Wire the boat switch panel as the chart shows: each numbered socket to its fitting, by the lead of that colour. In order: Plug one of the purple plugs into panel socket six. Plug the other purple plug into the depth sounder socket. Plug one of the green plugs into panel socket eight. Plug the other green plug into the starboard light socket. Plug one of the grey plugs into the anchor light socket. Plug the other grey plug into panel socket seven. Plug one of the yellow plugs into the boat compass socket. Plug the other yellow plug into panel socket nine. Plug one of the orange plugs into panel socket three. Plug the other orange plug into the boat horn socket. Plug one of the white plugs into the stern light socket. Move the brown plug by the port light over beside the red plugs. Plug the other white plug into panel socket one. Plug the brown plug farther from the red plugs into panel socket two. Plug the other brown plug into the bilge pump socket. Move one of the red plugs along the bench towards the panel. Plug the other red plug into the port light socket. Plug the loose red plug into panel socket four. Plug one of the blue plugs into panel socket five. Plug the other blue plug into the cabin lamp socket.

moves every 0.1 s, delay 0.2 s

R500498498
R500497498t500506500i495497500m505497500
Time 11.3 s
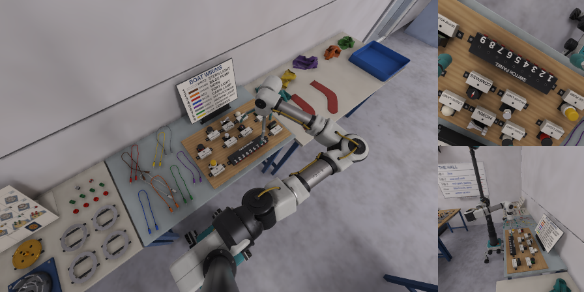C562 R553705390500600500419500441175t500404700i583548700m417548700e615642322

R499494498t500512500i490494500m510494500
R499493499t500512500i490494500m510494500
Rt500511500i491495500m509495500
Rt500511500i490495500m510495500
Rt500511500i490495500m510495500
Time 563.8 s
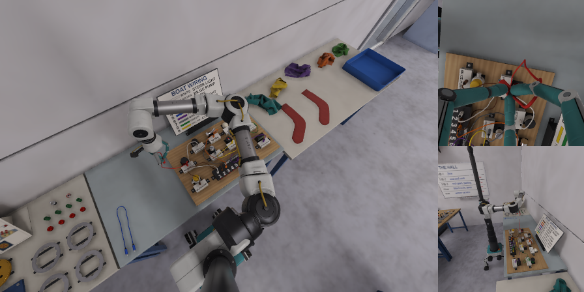C562 R433695340497600504469495595006t500488700i507502699m492502698e517638367

hold
hold
hold
hold
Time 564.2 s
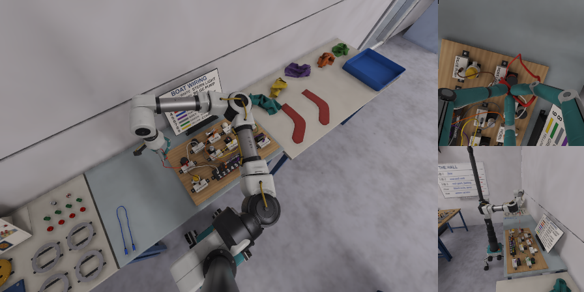C562 R435692343497600508464492593006t500488700i507502699m492502698e518637366

B499499499
B493495493
B482487481
B470479468
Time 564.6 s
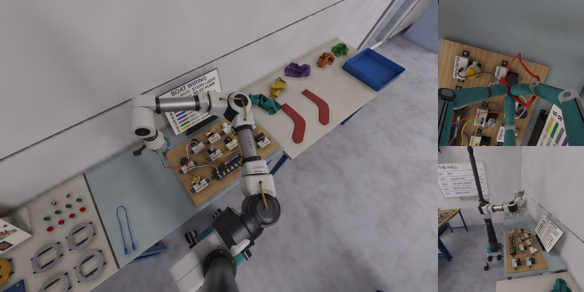C562 R435692343497600508464492593006t500488700i507502699m492502698e518637366

B459472458
B452467451
B450466448
B452468450
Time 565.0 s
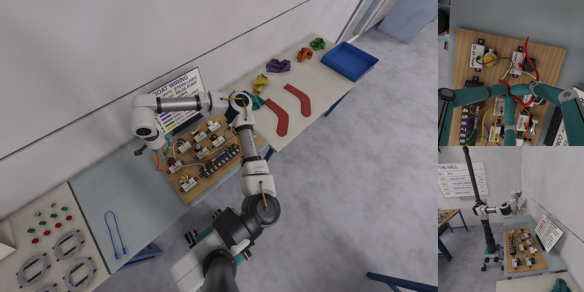C562 R437692343497600508464491593006t500488700i507502699m492502698e517637369

B458474457
B469480468
B482489481
hold
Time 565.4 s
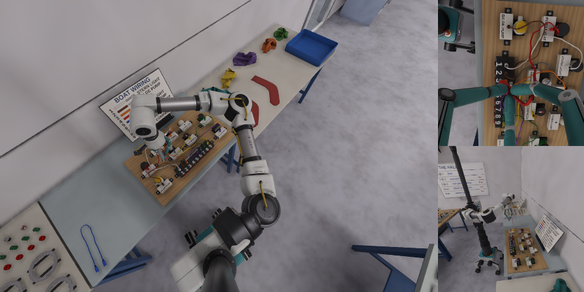C562 R434692342496600508465492593006t500488700i507502699m492502698e516637366

hold
hold
hold
hold
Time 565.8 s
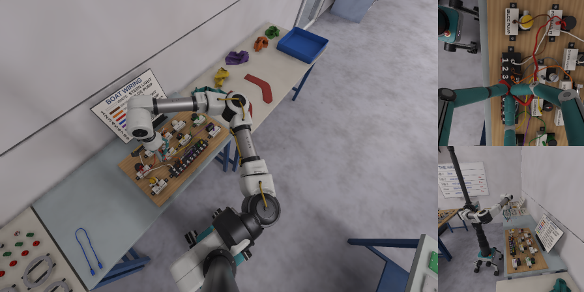C562 R433692341497600508464492593006t500488700i507502699m492502698e515636365

hold
hold
hold
hold
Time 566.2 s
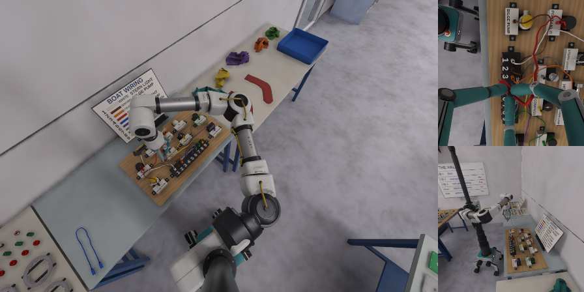C562 R435692343497600508464491593006t500488700i507502699m492502698e518637367

hold
R505507507504496501500
R512516517507491503500
R519524526510486505500
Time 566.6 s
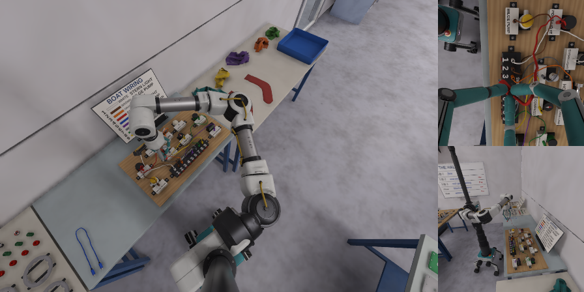C562 R435692343497600508464491593006t500488700i507502699m492502698e518637366

R522528530511484506500
R522531531512483506500
R521533530512483507500
R519537526512483507500
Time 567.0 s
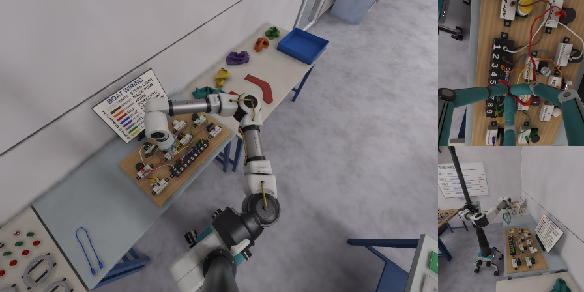C562 R440700352489598518451479585006t500488700i507502699m492502698e529640368

R517540522512483508500
R513545517511483509500
R511547513510483509500
R508549508510484510500
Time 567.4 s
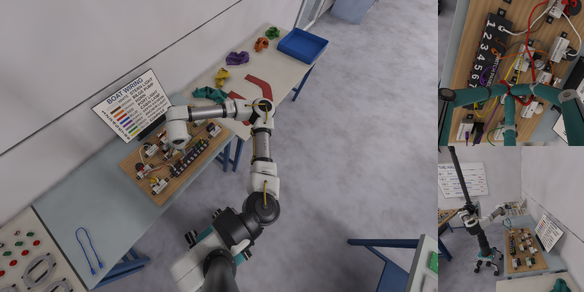C562 R445711361478594527440465572006t500488700i507502699m492502698e545647368

R507550505510483510500
R505551501509483511500e542522487
R504551500508483511500
R503550499507484512500
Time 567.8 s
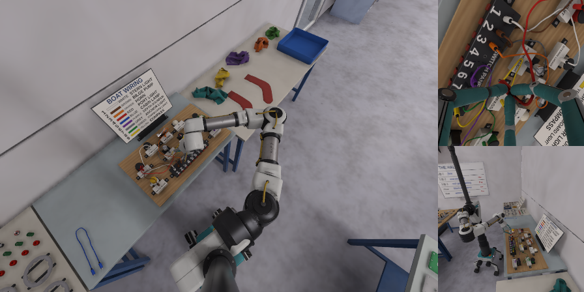C562 R447730366460586532431449552005t500488700i507502699m492502698e559657366

R503547499506485511500
R503540498505488509500
R502531498504492506500
R501519498
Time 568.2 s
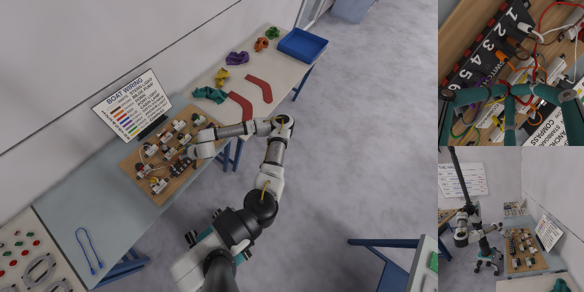C562 R446746366444577529431437534005t500488700i507502699m492502698e570664361

hold
hold
hold
hold
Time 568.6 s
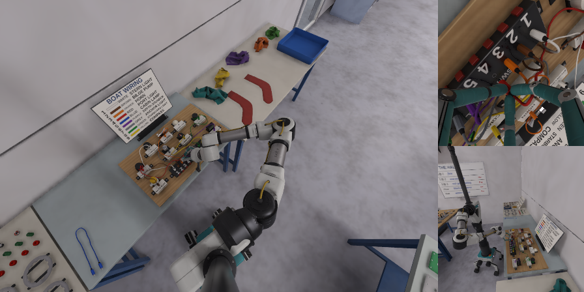C562 R447753366439574528432433529005t500488700i507502699m492502698e573668360

hold
R499498499
hold
R499498499
R499498499
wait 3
R500503499499500498500
R499507500
R499509500499500498500
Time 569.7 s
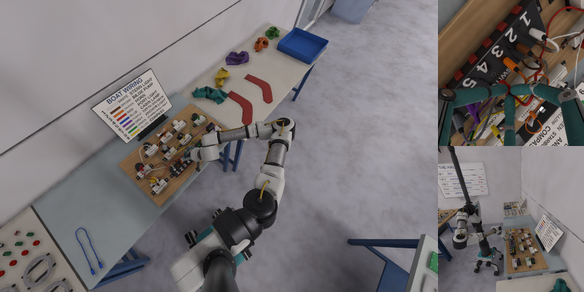C562 R446752367439574528432433529005t500488700i507502699m492502698e572667360

R499508499
R500506499500500499500
R500506498
R500506498
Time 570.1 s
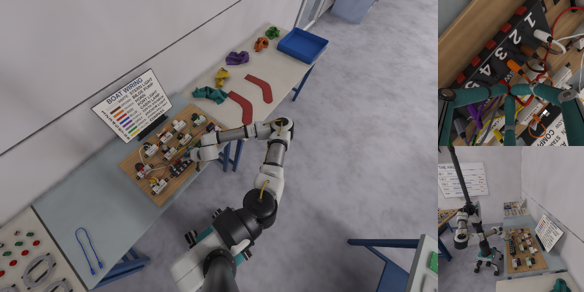C562 R446755367441576527430435530005t500488700i507502699m492502698e571668360

R501506498
hold
hold
hold
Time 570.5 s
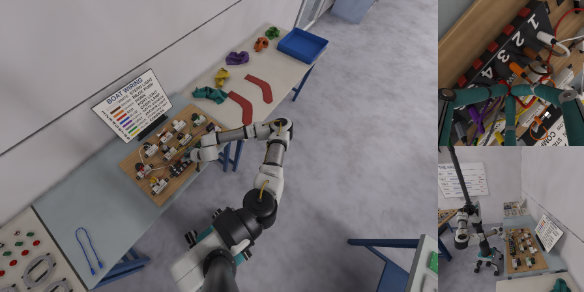C562 R446757367441576528430435529005t500489699i507503699m492504699e570669361

R503506497
R505508496
R506511496
R505513497t500498500
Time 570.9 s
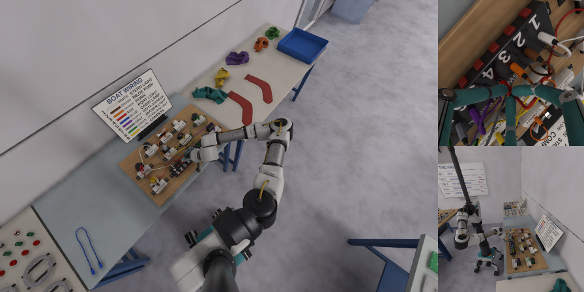C562 R446757367441576528430435529006t500489699i507504699m492504699e571669361

R504515497i487493495m512493495
R504517498m512491495
R503513498499500499500
R503512498i488492496m513492496
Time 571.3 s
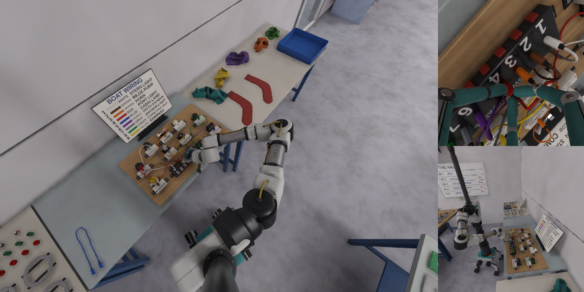C562 R447760367440575528431434529010t500487699i506508699m492508699e571670360

hold
hold
R499502501t500498500i508498501m495497501
R495494502t500495500i512499500m491498500
R495493503i514499500m490498500
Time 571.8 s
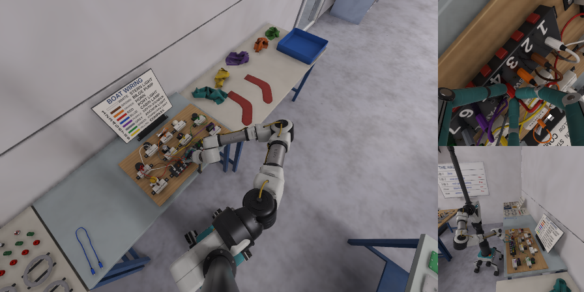C562 R447760367440575528431434529013t500487699i506510699m491510699e572671361

R495493501i510500500
Ri501500500m500501500
Ri497500500
Ri496500500
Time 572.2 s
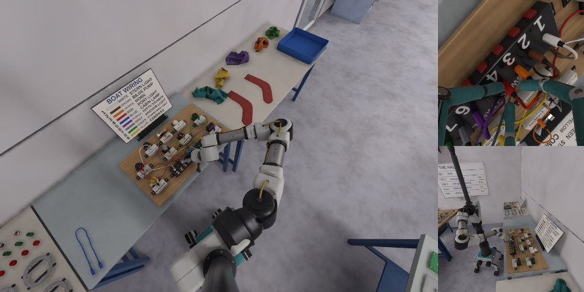C562 R447759367441576527430435530027t500482699i519509699m482508699e571670360

R500498498
R503495497
R506491496
R509487494
